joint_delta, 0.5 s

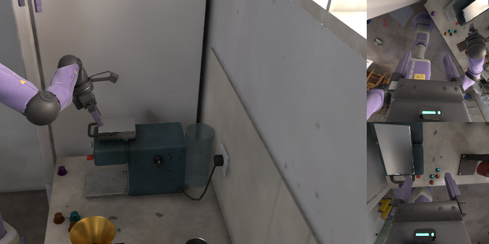R joints 21 62 -32 116 39 -98 71, 314 -317 344, 18 -36 -92, -60 -78 18, 68. L joints 130 3 -101 69 -50 96 -115, 326 -45 625, 0 0 -100, 0 -100 0, 68. Torso joints 716. Camera -393 -1101 1024, 69 46 -55, 58 -81 5

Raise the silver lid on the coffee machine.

R523358435522299480641500 L500496500498501500501500
